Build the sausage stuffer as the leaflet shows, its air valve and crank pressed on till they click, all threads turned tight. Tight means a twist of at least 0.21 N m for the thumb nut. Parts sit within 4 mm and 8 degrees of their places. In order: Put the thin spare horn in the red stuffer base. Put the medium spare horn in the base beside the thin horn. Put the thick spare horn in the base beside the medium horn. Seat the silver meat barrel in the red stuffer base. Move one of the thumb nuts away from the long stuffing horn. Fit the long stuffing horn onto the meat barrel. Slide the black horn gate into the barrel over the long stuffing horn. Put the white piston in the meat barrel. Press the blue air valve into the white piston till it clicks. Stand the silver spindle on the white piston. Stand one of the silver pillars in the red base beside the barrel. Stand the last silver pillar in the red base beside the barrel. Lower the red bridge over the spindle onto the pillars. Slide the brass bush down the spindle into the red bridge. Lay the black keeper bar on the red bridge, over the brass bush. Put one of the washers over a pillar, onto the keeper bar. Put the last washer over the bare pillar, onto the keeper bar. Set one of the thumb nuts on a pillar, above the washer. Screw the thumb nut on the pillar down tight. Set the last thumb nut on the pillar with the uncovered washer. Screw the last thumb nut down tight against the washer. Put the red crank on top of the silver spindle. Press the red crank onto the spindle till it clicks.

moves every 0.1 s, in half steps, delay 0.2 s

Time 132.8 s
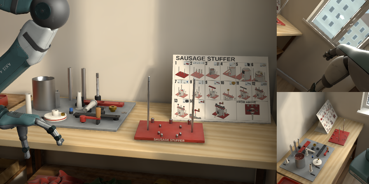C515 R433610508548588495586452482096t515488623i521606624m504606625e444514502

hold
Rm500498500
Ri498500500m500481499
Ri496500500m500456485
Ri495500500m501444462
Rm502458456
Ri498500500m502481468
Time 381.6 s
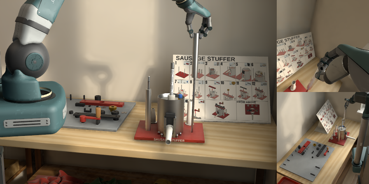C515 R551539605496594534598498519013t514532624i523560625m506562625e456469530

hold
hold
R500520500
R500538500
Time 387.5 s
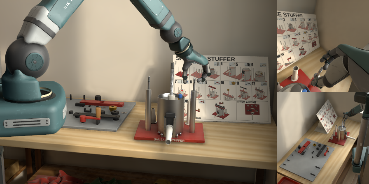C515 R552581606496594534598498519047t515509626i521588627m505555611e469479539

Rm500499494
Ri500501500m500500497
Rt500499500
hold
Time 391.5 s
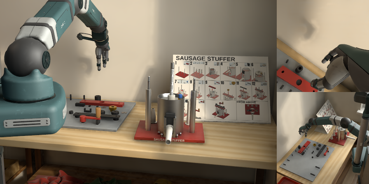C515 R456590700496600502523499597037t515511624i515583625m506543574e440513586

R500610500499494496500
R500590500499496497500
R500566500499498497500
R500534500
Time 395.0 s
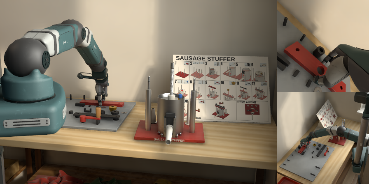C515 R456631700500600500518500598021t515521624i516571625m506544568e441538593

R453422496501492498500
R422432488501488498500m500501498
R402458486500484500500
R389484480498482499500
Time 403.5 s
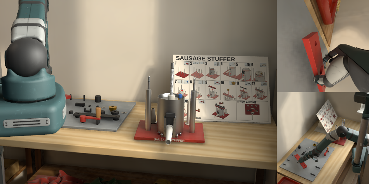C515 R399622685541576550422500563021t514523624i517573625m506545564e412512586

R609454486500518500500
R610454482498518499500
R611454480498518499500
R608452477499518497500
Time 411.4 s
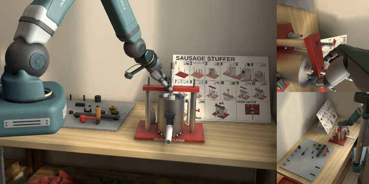C515 R530589608566575496506500600032t515515624i517580625m506544564e460476543

Ri499498500m500500505
Rm500499504
Rm500500503
hold
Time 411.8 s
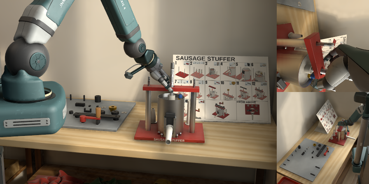C515 R530589608566575496506500600036t515511624i515582625m506544572e460476543

Rm500500501
R500486500
R500464500
R499436502t500503500i500497500
R499410504502500501500t500509500i501491500m500500498
R496396511505504506500t500504500i500496500m500500499
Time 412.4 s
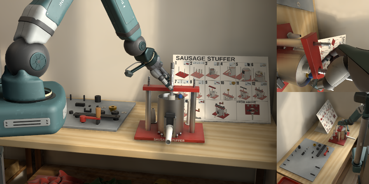C515 R530586608566575496506500600036t515512624i515582625m506544574e458475542

R491392522509506511500t500499500i500502500m500500501
R482408536514510517500m500500501
R476432549518514522500
R472460558521516527500
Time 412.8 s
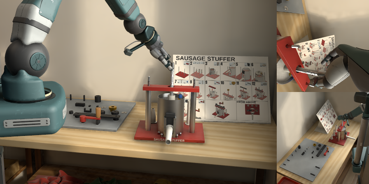C515 R529566610563577498508496600029t515516624i515577625m506543573e449468533

R468482561521516527500
R467494561521516527500
R463498560521516527500
R461500559520516529500
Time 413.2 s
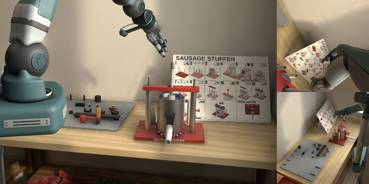C515 R523557621549587503520485597033t515514624i515580625m506544574e446467533

R459500558520516529500
R457500558518516529500
R456498555518516529500
R454498555518516531500
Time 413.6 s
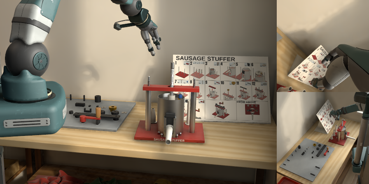C515 R515557634531594511535478591033t515513624i515580625m506544574e447469538

R452500554518518531500
R450500554518518531500
R448500553516516530500
R447500550516516530500
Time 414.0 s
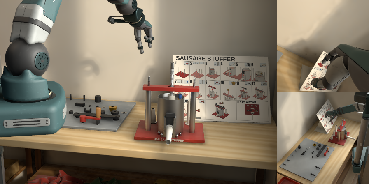C515 R505557645513597520551476583033t515513624i515580625m506544574e447471542

R445500550515516532500
R443502549515518532500
R441500549513516531500
R437506548513516531500
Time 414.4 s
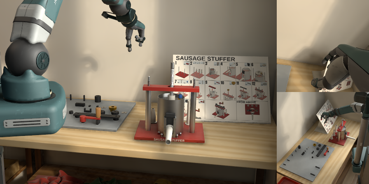C515 R496557655497596529563479574033t515513624i515580625m506544574e445473547

R436514545511516533500
R439534542511516531500
R444564537510514528500
R456592528508510521500
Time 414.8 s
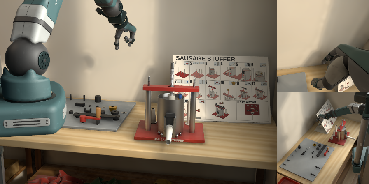C515 R483558665480590539576488565033t515513624i515580625m506544574e444475552

R471606518504506514500
R485610508502504507500
R495612503
R498614499
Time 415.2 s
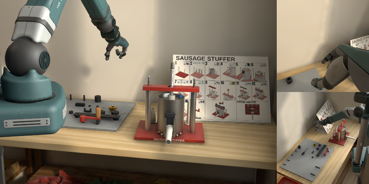C515 R472574673469583547582499557033t515513624i515580625m506544574e444481561

R501614498
R501612498
R503612499
R503600499
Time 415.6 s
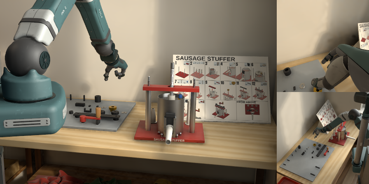C515 R471598673468582547583500556033t515513624i515580625m506544574e447492572

R501580498
R501550498
R501522498
hold
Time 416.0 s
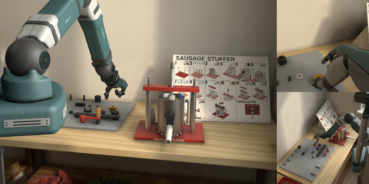C515 R472618673468582547583500556033t515513624i515580625m506544574e450505580

hold
hold
hold
R498518499
R496534499
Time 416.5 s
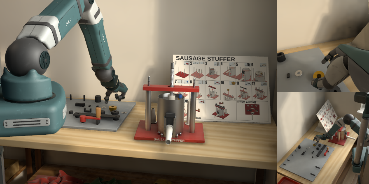C515 R472621673468582548583500556033t515513624i515580625m506544574e450508581

R498540499
R500530500500500500500
R501518498
hold
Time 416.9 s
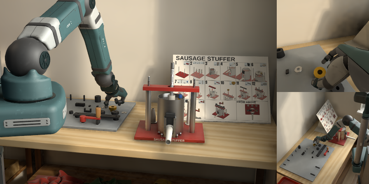C515 R471627673468582547583500556033t515513624i515580625m506544574e451511583

hold
Rt500506500i500495500
hold
Ri500495500
Rt500504500i500495500
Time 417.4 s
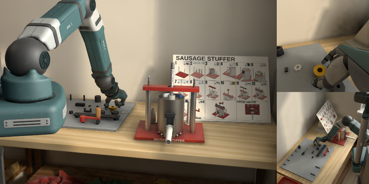C515 R471628673468582547583500556030t515516624i515578625m506544574e451513584

Ri500495500
Rt500503500i500496500
Rt500503500i500496500
Rt500503500i500496500
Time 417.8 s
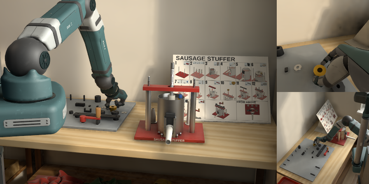C515 R471628673468582547583500556023t515520624i515573625m506543574e451513584

Rt500498500i500496500
Rt500499500i499500500
Rt500507499i501493499m500500499
Rt501515497i502486496m500500497
Rt502520495i503481494
Rm500500497
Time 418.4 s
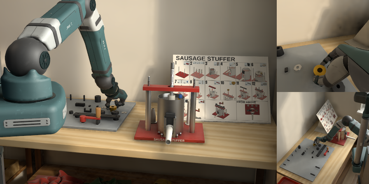C515 R471628673468582547583500556019t515522624i515569625m506543573e451513584

Rt501519496i502482495m500500497
Rm500500497
Rm500500497
R500496500m500500497
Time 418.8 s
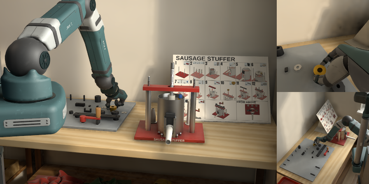C515 R471628673468582547583500556017t515523624i516567625m506544570e451513584

R500476500
R505450497t502519495m500500497
R521424486500504500500
R540414473500508500500
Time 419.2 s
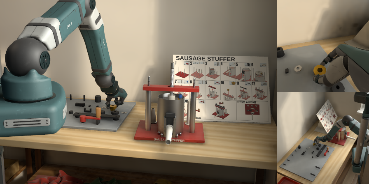C515 R471626673468582547583500556017t515523624i515568625m506544566e451512583

R558416461500512500500m500501498
R569424452500514500500
R573430447500516500500
R574430443500516500500
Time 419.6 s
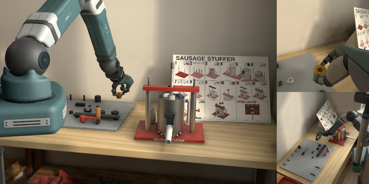C515 R480609667471582550586500551017t516523624i515568625m506544564e452499576

R573430441500516500500
R571428440498516499500
R570428438498516499500
R566430435498516499500
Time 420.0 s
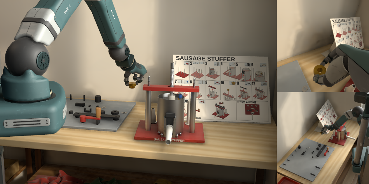C515 R495595655477582553591500541017t516523624i515568625m506545563e455488564

R565430432500516500500
R562428434500516500500
R561428431500516500500
R558428428500516500500
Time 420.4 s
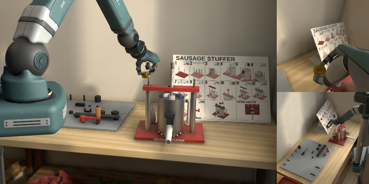C515 R508581642483582555595500530017t516523624i515568625m506545563e455479552

R557428425498516499500
R555426425498516499500
R551426424500516500500
R549428423500518500500
